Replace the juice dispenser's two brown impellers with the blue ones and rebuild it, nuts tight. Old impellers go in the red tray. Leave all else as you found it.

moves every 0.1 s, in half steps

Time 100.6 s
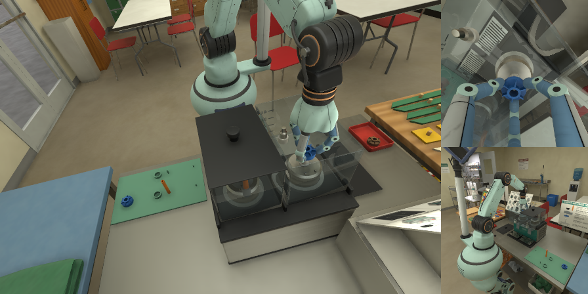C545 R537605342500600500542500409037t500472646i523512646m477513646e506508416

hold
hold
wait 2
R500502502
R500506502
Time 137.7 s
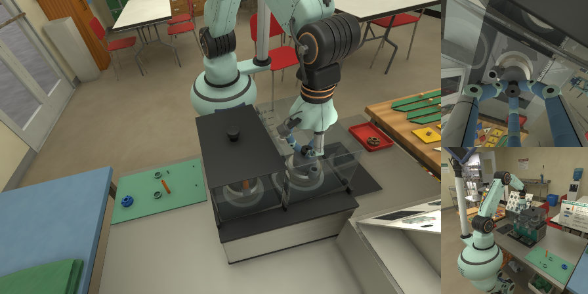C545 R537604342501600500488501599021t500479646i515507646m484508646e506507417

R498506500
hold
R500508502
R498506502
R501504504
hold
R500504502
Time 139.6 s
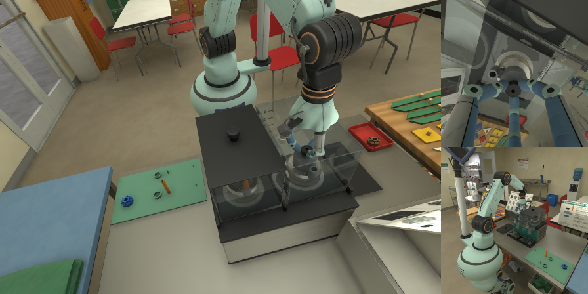C545 R537604342500600500488500599021t500479646i516507646m485508646e506507417

hold
R506504499i487491493m509490494
R506502499
R508502498
R507500497
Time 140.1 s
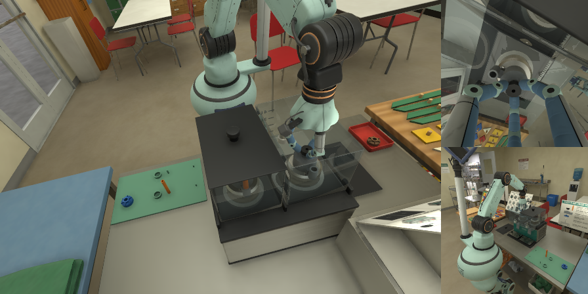C545 R537604342500600500488500599021t500480646i517508646m485508646e506508417

R504500497
R502502498
R502504500
R502504500
R502506500
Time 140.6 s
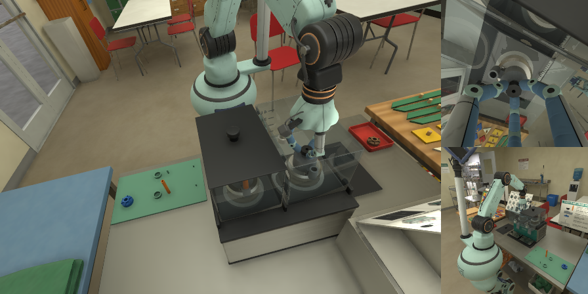C545 R537604342500600500488500599021t500480646i516508646m485509646e506508417

R504504497
R503502495
R502502498
hold
R500504500
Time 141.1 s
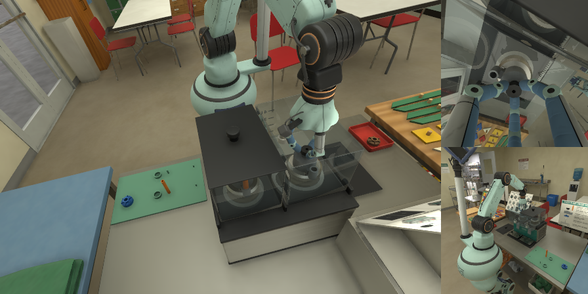C545 R537604342500600500488500599021t500481646i516508646m485509646e506508417

R500506500
hold
R502504498
R501502494
hold
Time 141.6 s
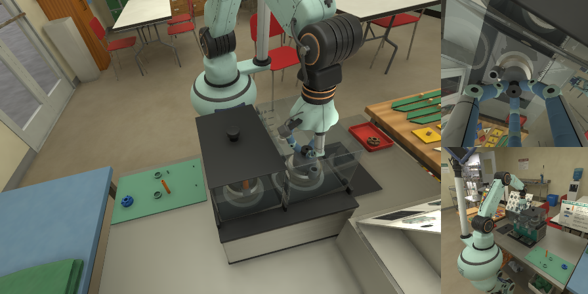C545 R537604342500600500488500599021t500481646i516509646m484509646e506508416

R498502492
R499500496
R500500498
R500504500
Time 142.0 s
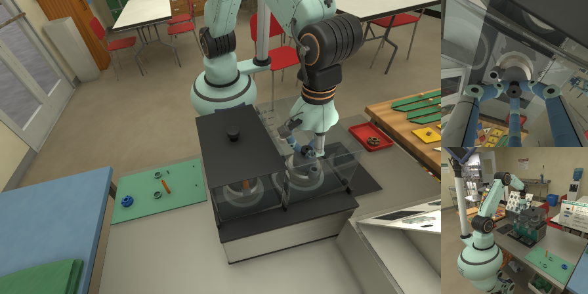C545 R537604342500600500488500599021t500482645i515509646m484510646e506508416

hold
R500504498
R500506498
R497504496
R495502497
R495502495i488490493m511488493
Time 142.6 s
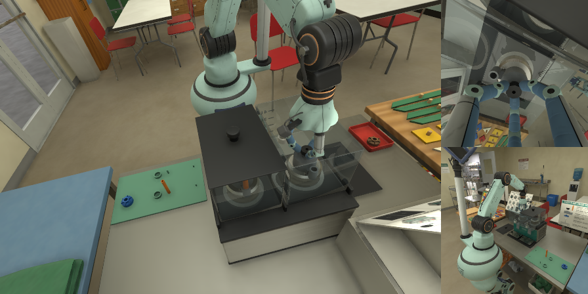C545 R537604342500600500488500599021t500481645i515509646m483510646e506508416

R495500497
hold
R495500497
hold
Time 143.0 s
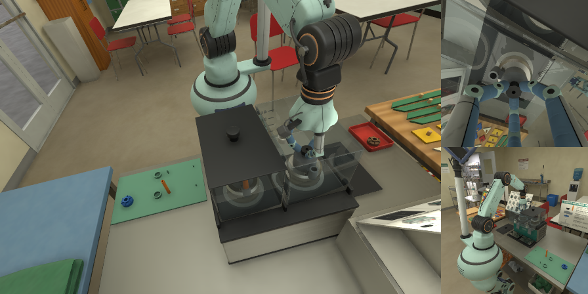C545 R537604342500600500488500599021t500481645i514510646m483509646e506508416

Ri490489493m513489493
R495500497500508500500
R495500497500550500500
R498500498498594502500
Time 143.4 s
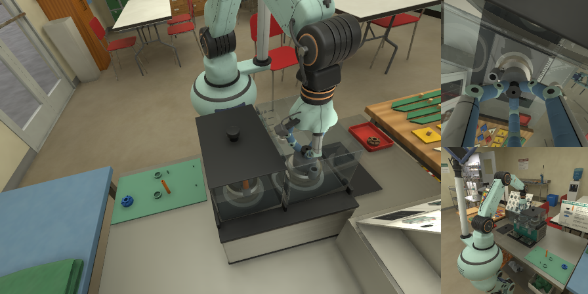C545 R537604342501600500503500600021t500481645i514510646m482509646e506508416

R498500498498616502500
R498500498500620500500
R498500498500618500500
R498500498500620500500
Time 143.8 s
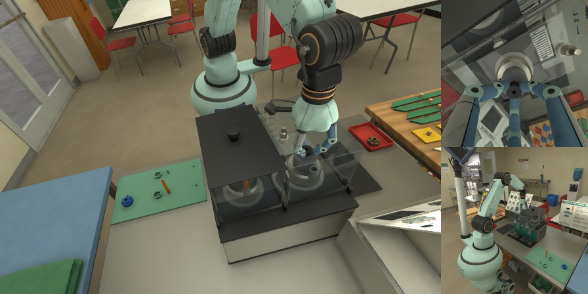C545 R537604342500600500579500561021t500482645i515510646m483510646e506508417

R498500498500620500500i489488493m514488492
R498500498500620500500
R498500498500618500500
R498500498500618500500
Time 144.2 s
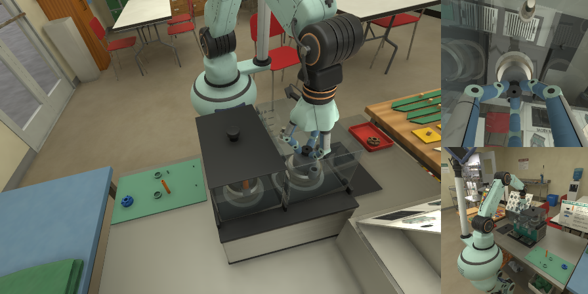C545 R537604342500600500597500476021t500482645i516509646m484510646e506508416

R498500498500618500500
R500500498500620500500i487489493m511488493
R500500498500618500500
R499500496500618500500
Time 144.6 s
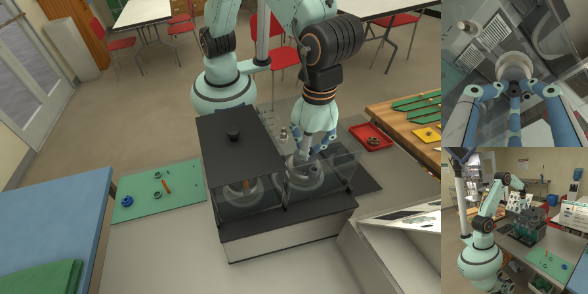C545 R537604342500600500542500409021t500481646i516508646m485510646e506508416

R497500496500618500500
R497500496500618500500
R498500498500620500500
R497500496498618500500
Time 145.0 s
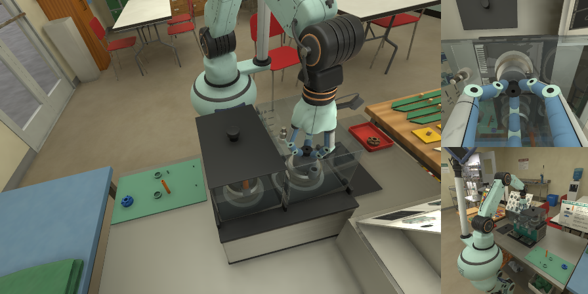C545 R537604341500600500455500411021t500480646i516507646m485509646e506509416

R497500496498618500500
R498500498500618500500i487492493m511490493
R497500496500618500500
R497500496498620500500
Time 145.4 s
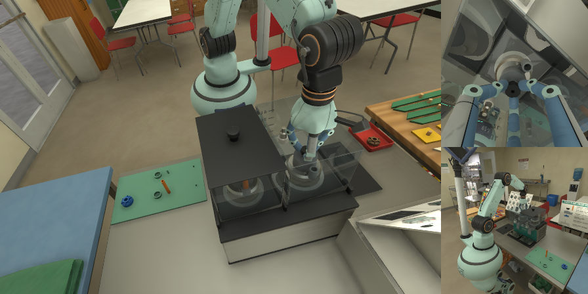C545 R537604341500600501402500479021t500479646i515508646m483508646e506509416

R498500498498618500500i489492494m512490493
R498500498498618500500
R497502496500618500500
R497502496500610500500i491490494m514490493
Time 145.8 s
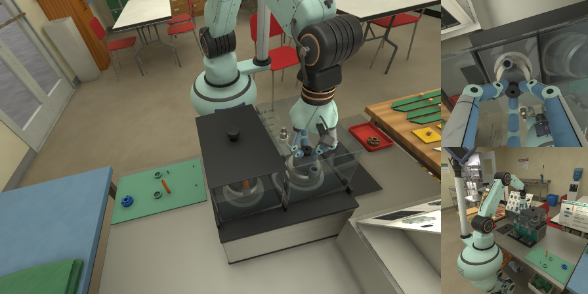C545 R537604342500600500422499562021t500480646i514509646m482508646e506508416

R497500496498570500500
R497500496498526500500
hold
Ri491489494m515490492
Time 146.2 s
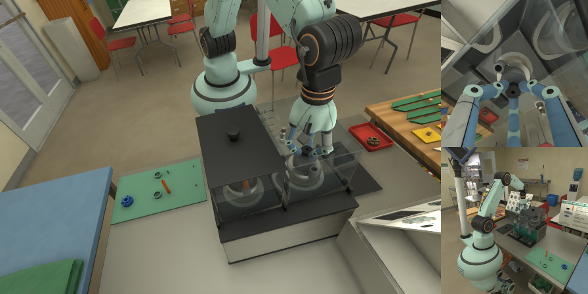C545 R537604342500600500445500584021t500481646i514509646m482508646e506508416

R500500498500500500500
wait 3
R500500500500500500500
Ri491488493m515491492
hold
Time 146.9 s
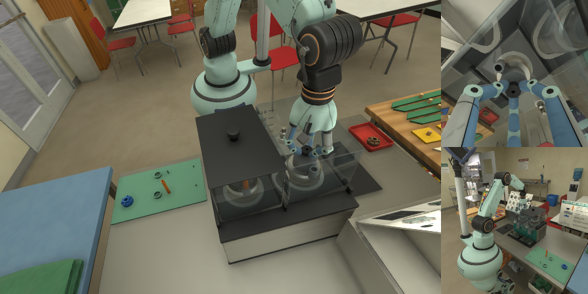C545 R537604342500600501446499584021t500480646i514509646m483508646e506508416

hold
R500500500
hold
hold
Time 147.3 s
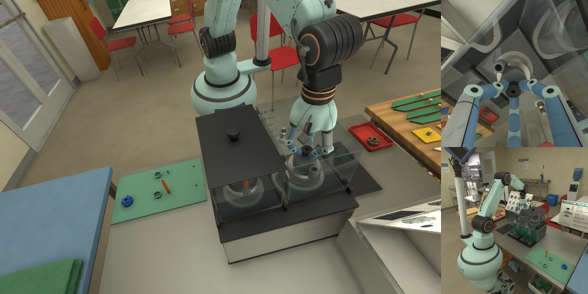C545 R537604342500600500446500584021t500480646i515508646m484509646e506508416

hold
hold
R497500496500496500500t500508496i494493496m507494496
R495500495500484500500t500501500i499499500m501499500
R497500494498446500500t500498500i502501500m499501500
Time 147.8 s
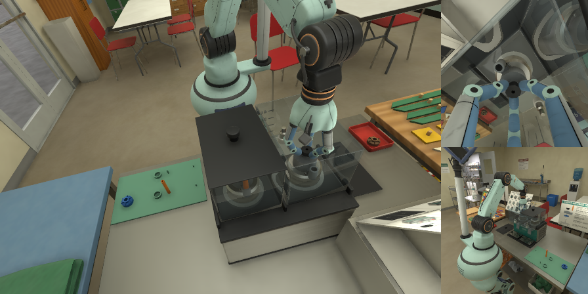C545 R537604342500600501441499581022t500480646i515509646m482509646e506508416

R499500496500410500500t500496500i504501500m498502500
R500500498500390500500t500493500i509504500m496504499
R500500500500384500500t500493500m496505499
R500500502500380500500t500497500m496505499
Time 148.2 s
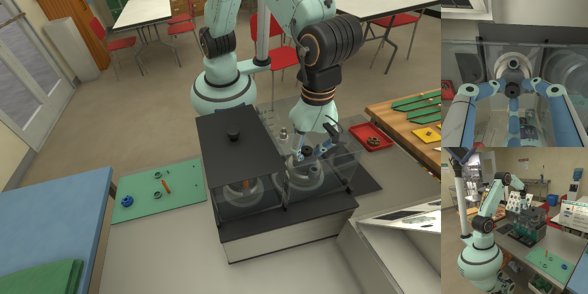C545 R536604341500600500401500517036t500473646i522512647m478512646e506508416

R502500502500382500500m498502500
R502500500500382500500
R500500500500382500500m500499501
R500500500500382500500
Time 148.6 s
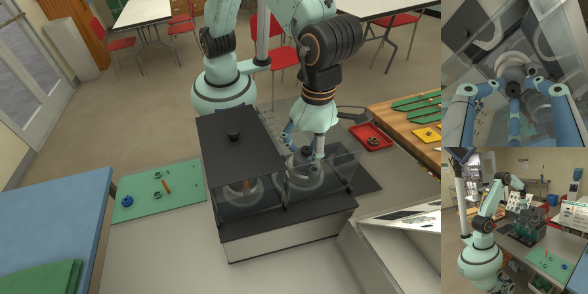C545 R537604341500600500426500433040t500472646i524513647m476514646e506508416

R500500500502384502500
R500500500502384502500
R500500500500382500500
R500500500500382500500
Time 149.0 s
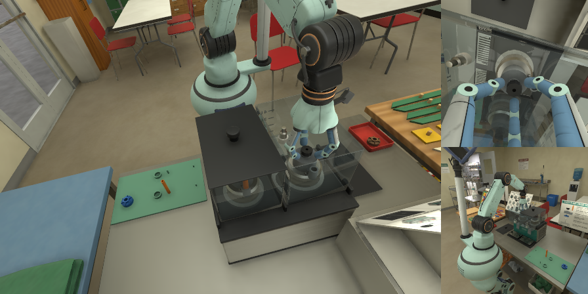C545 R537604341500600500505500400040t500472646i524513647m476514647e506508416

R500500500500382500500
R500500500500382500500
R500500500500384502500
R500500500500384502500
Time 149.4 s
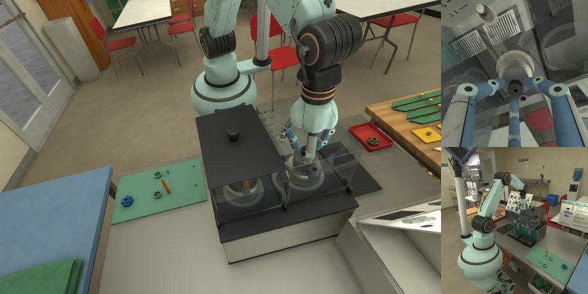C545 R537604341500600500581500441040t500472646i524513647m476514647e506508416

R500500500502380500500
R500500500502382500500
R500500500500382500500
R500500500500382500500
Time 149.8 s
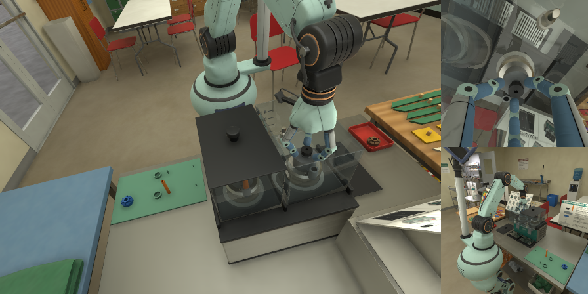C545 R537604341500600500599500516040t500472646i524514647m476514647e506508416

R500500500500382502500
R500500500500382502500
R500500500500384500500
R500500500500382500500
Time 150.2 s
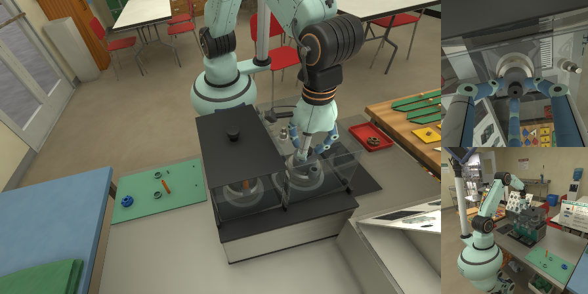C545 R537604341500600500539500592040t500472646i524514647m476514647e506508416

R500500500500390500500
R500500500500430500500
hold
hold
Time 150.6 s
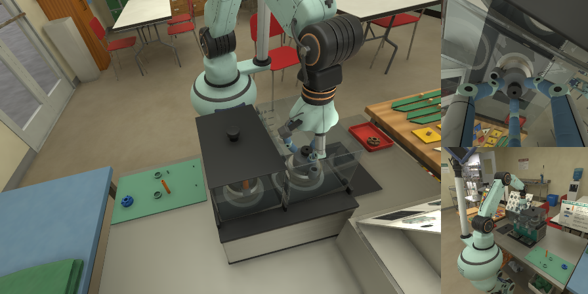C545 R537604341500600500487500599040t500472646i524514647m476514647e506508416

hold
Rt500504501i495498500m505498500
hold
Rt500505500i495498500m505497500
Rt500506500i495497500m505497500
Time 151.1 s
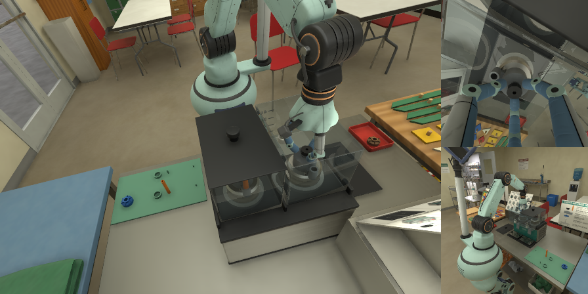C545 R537604341500600500487500599031t500476647i520512647m480512647e506508416

Rt500506500i496497500m505497500
Rt500505500i495497500m500500499
Rt500501500i495497500
Rt500502499i498499499m504498498
Rt500507497i494496496m511494496
